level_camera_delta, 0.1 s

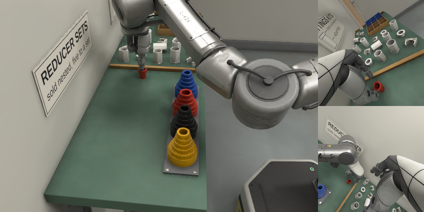R 88 154 785, 0 100 0, -100 0 2, 104, tips 9 -10 133, 25 112 135, 7 113 135, -11 113 131. L -52 414 755, 0 100 0, 6 0 -100, 19, tips 15 -26 134, 16 -76 135, 7 -47 80, -11 -44 71. Camera 469, 0 61 79, 100 0 0

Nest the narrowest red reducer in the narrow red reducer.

R500500500 L500504500500500500499t500499500i500500500m500500499r500500500
